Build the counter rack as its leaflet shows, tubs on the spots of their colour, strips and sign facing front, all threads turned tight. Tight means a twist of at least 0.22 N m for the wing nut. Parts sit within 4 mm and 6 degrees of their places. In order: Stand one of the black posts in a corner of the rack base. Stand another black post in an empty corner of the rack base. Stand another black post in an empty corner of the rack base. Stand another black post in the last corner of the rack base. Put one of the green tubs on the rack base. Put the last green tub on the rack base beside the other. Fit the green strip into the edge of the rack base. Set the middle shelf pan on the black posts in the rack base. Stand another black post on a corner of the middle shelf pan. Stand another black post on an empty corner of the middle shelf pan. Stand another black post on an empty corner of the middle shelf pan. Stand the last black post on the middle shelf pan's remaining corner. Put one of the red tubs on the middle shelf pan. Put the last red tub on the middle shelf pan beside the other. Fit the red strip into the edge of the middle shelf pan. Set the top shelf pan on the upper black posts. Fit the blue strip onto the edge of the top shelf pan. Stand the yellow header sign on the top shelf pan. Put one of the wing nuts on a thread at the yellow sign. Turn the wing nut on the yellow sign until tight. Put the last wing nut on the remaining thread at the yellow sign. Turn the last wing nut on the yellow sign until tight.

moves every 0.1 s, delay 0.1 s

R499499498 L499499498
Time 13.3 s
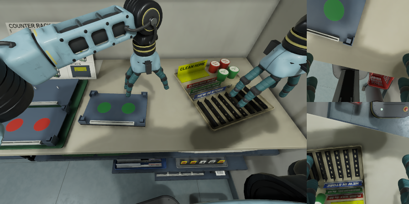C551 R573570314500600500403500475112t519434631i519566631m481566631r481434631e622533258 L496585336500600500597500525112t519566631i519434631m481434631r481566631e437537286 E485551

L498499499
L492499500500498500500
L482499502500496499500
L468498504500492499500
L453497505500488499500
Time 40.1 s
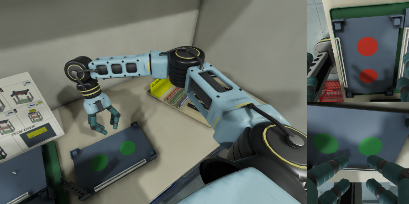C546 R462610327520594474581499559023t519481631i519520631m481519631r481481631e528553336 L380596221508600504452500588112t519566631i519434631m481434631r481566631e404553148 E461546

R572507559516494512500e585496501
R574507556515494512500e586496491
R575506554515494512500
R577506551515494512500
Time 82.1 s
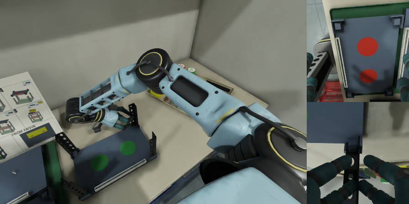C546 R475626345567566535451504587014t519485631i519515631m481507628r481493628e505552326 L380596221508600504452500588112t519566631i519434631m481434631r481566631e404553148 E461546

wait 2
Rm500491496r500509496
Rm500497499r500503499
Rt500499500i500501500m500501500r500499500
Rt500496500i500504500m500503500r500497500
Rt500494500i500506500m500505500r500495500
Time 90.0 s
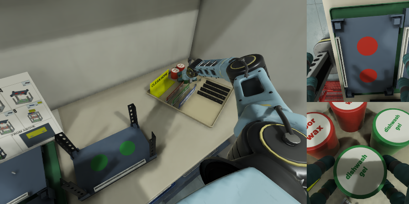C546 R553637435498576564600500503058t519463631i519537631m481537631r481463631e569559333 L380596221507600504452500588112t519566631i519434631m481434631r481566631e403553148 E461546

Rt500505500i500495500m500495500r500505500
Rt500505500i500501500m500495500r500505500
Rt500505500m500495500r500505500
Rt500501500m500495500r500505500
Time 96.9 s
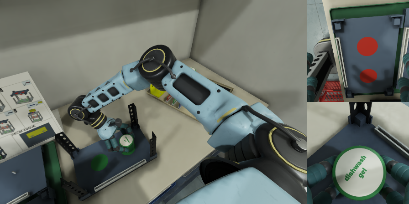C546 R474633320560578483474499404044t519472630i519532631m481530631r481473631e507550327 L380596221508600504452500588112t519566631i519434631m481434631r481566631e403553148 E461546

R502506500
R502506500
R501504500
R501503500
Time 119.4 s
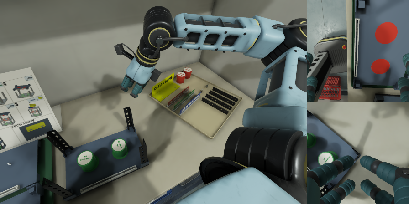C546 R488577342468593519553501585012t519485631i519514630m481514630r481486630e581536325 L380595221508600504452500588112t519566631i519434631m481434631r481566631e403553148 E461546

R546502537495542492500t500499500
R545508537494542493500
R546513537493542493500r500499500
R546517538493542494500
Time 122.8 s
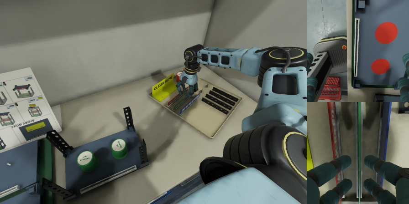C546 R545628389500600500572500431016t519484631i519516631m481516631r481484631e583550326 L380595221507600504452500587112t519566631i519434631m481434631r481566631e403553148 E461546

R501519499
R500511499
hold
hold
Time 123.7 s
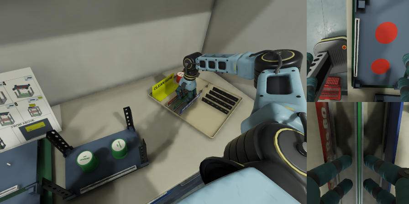C546 R545635389499600500572500430010t519488631i519514631m481513631r481487631e582552327 L380595221507600504452500588112t519566631i519434631m481434631r481566631e403552148 E461546

Rt500505500i500496500m500495500r500505500
Rt500505500i500496500m500495500r500505500
Rt500505500i500496500m500495500r500505500
Rt500501500i500496500m500499500r500505500
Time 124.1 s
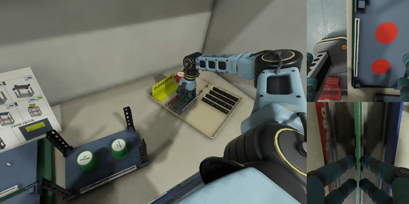C546 R545635389499600500572500431002t519492631i519510631m481509632r481492631e582552327 L380595221507600504452500588112t519566631i519434631m481434631r481566631e403552148 E461546

Rt500501500i500499500m500497499r500502500
Rt500505498i500493497m500491496r500507497
Rt500509496i500488494m500485493r500513493
Rt500511494i500484492m500482491r500516491
hold
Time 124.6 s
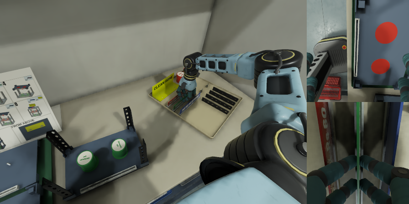C546 R545635389499600500572500431000t519494631i519508631m481508631r481494631e582552327 L380595221507600504452500588112t519566631i519434631m481434631r481566631e403552148 E461546

hold
hold
R500492499
R499482498
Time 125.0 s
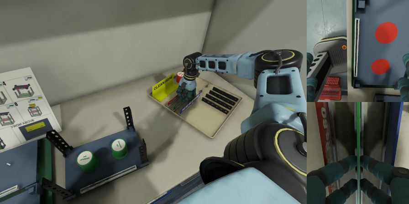C546 R545635389499600500572500431000t519494630i519508631m481508631r481494631e582552327 L380595221507600504452500588112t519566631i519434631m481434631r481566631e403552148 E461546

R493466495500501500500
R485453491
R472442485500503500500
R460436479500503500500
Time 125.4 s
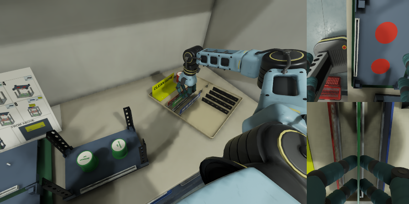C546 R542625387499600500571501430000t519494630i519508631m481508631r481494631e584551326 L380595221507600504452500588112t519566631i519434631m481434631r481566631e403552148 E461546

R451433474499504500500
R446432471499505500500
R444435467499505500500
R443438462499505500500
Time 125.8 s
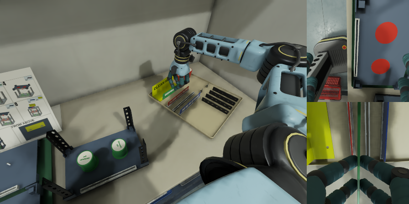C546 R528606381499600501568501427000t519494630i519508631m481508631r481494631e584548326 L380595221507600504452500588112t519566631i519434631m481434631r481566631e403552148 E461546

R441443457499506500500e476475511
R440447453499506500500e471473512
R439454448499507500500
R439461443499507500500t500509496
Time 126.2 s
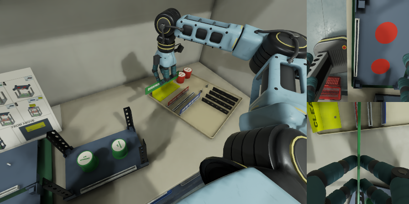C546 R510589368499600501563501423000t519494630i519508631m481508631r481494631e578542329 L380595221507600504452500588112t519566631i519434631m481434631r481566631e403552148 E461546

R440471437499507500500
R441481433499507500500
R444493428499507500500
R447505426499507500500e458482506
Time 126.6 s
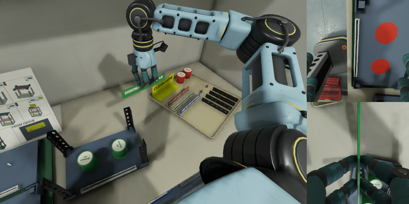C546 R492580350500600501557501418000t519494630i519508631m481508631r481494631e568535332 L380595221507600504452500588112t519566631i519434631m481434631r481566631e403552148 E461546

R452517424498507500500
R457527424498507501500
R462536424498507501500
R467543426499507501500
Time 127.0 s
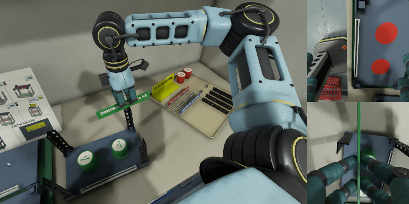C546 R477585328500600501551501414000t519494630i519508631m481508631r481494631e555530334 L380595221507600504452500588112t519566631i519434631m481434631r481566631e403552148 E461546

R472550428499507501500
R477556430499506501500e446506499
R481561432498506501500e444510496
R484563435498505501500
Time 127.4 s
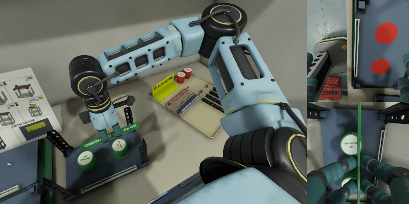C546 R467600307500600502545501411000t519494630i519508631m481508631r481494631e539530335 L380595221507600504452500588112t519566631i519434631m481434631r481566631e403552148 E461546

R488563444498504501500
R491560454499503501500
R496550469499502501500
R499539482
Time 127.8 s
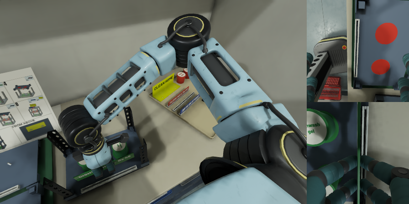C546 R463620290500600501541501409000t519494630i519508631m481508631r481494631e520537332 L380596221508600504452500587112t519566631i519434631m481434631r481566631e403552148 E461546

R501525492
hold
hold
hold
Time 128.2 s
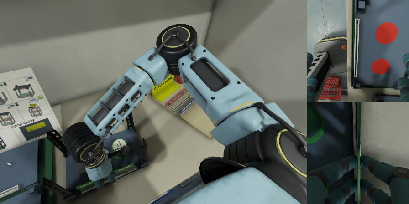C546 R463626288500600500540500409000t519494630i519508631m481508631r481494631e517540332 L380595221508600504452500588112t519566631i519434631m481434631r481566631e403552148 E461546

R501500499
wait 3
R502500500
hold
hold
R502500501
R502502501499500501500
R501503502499499502500t500508497i500485492
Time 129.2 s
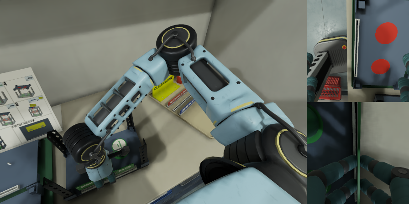C546 R463627288500600500541500409000t519494630i519508631m481508631r481494631e517540332 L380595221508600504452500588112t519566631i519434631m481434631r481566631e403552148 E461546

R501504502498499503500
R501504502499499503500
R501505502
R501505501
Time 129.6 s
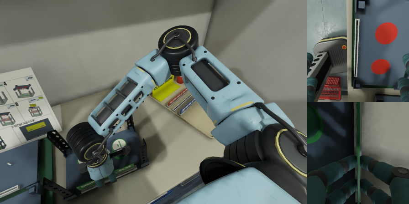C546 R463628289497600499541500409000t519494631i519508630m481508631r481494631e519541332 L380595221508600504452500588112t519566631i519434631m481434631r481566631e403552148 E461546

R501504500
R501503499
R501503499
R502503500
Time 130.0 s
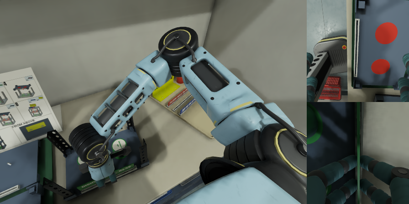C546 R463629289497600498542500409000t519494631i519508630m481508631r481494631e519542333 L380595221508600504452500588112t519566631i519434631m481434631r481566631e403552148 E461546

R504502501
R505501502
R505501502
R504501501
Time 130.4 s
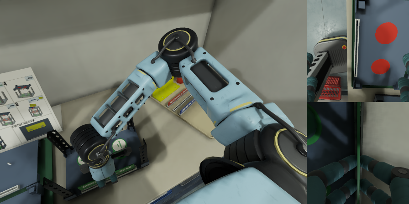C546 R463630289497600499542500409000t519494631i519508630m481507631r481494631e519542333 L380595221508600504452500587112t519566631i519434631m481434631r481566631e403552148 E461546

R502503501500500499500
R501504500501500498500
R501506500501500497500
R501506499
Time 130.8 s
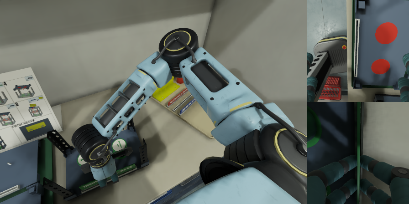C546 R464631289497600499541500409000t519494631i519508630m481507631r481494631e519542333 L380595221508600504452500588112t519566631i519434631m481434631r481566631e403552148 E461546

R501506499501500498500
R501505500
R501503500
hold
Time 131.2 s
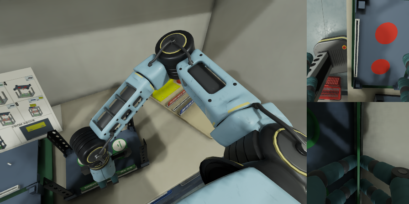C546 R463633289500600500541500409000t519494631i519508630m481507631r481494631e517543332 L380595221508600504452500588112t519566631i519434631m481434631r481566631e403552148 E461546

hold
hold
R501500500
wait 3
Rt500505498i500491496m500489495r500510496
Rt500501499i500498499m500498499r500502499
Rt500498500i500502500m500502500r500498500
Rt500496500i500504500m500504500r500496500
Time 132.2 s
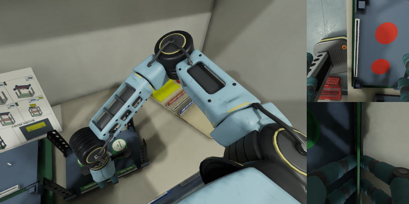C546 R463633289500600500541500409000t519493631i519509631m481508631r481493631e517544332 L380595221508600504452500588112t519566631i519434631m481434631r481566631e403552148 E461546

Rt500491500i500508500m500507500r500492500
Ri500508500m500507500r500492500
Ri500504500
Rm500502500r500497500
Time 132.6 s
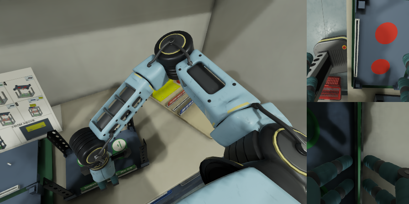C546 R463633289500600500541500409016t519484631i519517631m481516631r481485631e517544332 L380595221508600504452500588112t519566631i519434631m481434631r481566631e403552148 E461546

R501498500r500499500
R501494500
R501487500
R501476500
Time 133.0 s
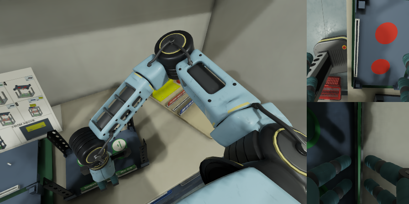C546 R463632289500600500541500409016t519484631i519516631m481516631r481484631e517543332 L380595221508600504452500587112t519566631i519434631m481434631r481566631e403552148 E461546

R502465500
R502453500
R502447499
R502447500
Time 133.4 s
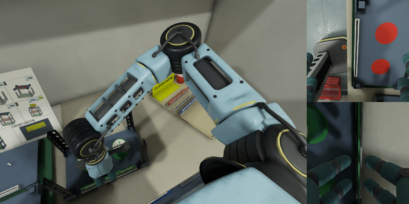C546 R463620289500600500541500409016t519484631i519516631m481516631r481484631e520537332 L380595221508600504452500588112t519566631i519434631m481434631r481566631e403552148 E461546

R502454499
R501465500
R501476500
hold
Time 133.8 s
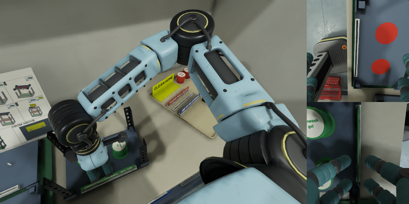C546 R463607289500600500541500409016t519484631i519516631m481516631r481484631e524532332 L380595221508600504452500588112t519566631i519434631m481434631r481566631e403552148 E461546

hold
hold
hold
hold
B496506500
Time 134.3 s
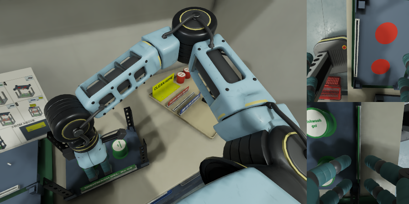C546 R463606289500600500541500409016t519484631i519516631m481516631r481484631e524531332 L380595221508600504452500588112t519566631i519434631m481434631r481566631e403552148 E461546

B490517500
B484526500
R499498494 B484526500
B489517501
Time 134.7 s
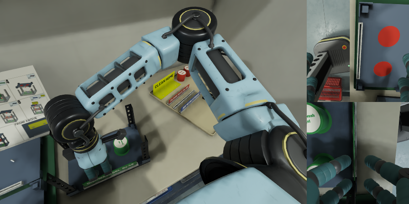C546 R463606288500600499541500409016t519484631i519516631m481516631r481484631e523531330 L380595220507600504452500588112t519566631i519434631m481434631r481566631e403552146 E461546

hold
hold
hold
hold
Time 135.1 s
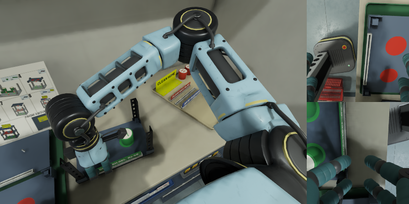C546 R464606290500600500541500409016t519484631i519516631m481516631r481484631e525532332 L381595222507600504452500588112t519566631i519434631m481434631r481566631e403552149 E461546

hold
hold
hold
hold
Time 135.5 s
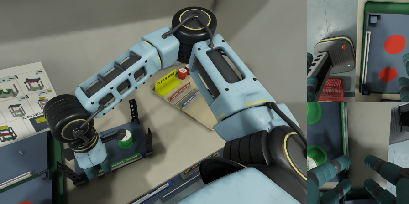C546 R463606289500600500541500409016t519484631i519516631m481516631r481484631e524531332 L380596221508600504452500587112t519566631i519434631m481434631r481566631e404552148 E461546

hold
hold
hold
hold
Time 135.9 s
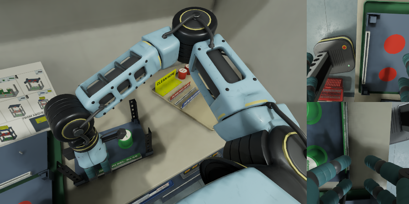C546 R463606289500600500541500409016t519484631i519516631m481516631r481484631e524531331 L380595221508600504452500588112t519566631i519434631m481434631r481566631e403552148 E461546

hold
hold
E511500
E536502
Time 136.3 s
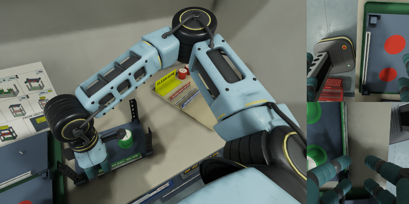C546 R463606289500600500541500409016t519484631i519516631m481516631r481484631e524531332 L380595221508600504452500587112t519566631i519434631m481434631r481566631e403552148 E461546

E570504
E604506
E628507
E638508
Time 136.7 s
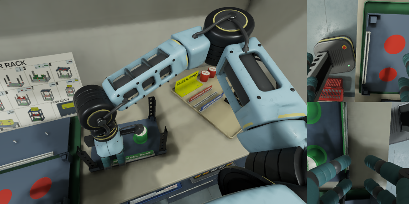C547 R477606296500600500520500402016t519484631i519516631m481516631r481484631e546531325 L381595248508600502472500596112t519566631i519434631m481434631r481566631e388552172 E474547

E631508
E608507
E572504
hold
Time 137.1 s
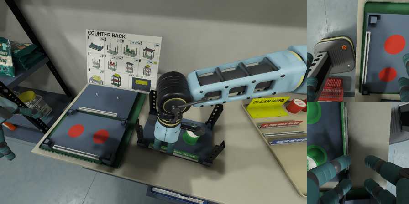C548 R515605299500600500467500406016t519484631i519516631m481516631r481484631e589530288 L408595308508600498526500597112t519566631i519434631m481434631r481566631e375551239 E505549

hold
hold
hold
hold
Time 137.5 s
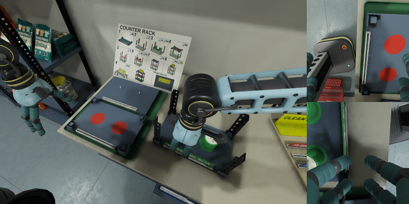C549 R525605297500600500455500411016t519484631i519516631m481516631r481484631e596530276 L419594319508600497538500592112t519566631i519434631m481434631r481566631e377551256 E512549

hold
Lt500503499i500497499m500497499r500503499
Lt500514493i500487494m500489495r500511495
Lt500523486i500486493
Lt500521486i500487492
Li500487491
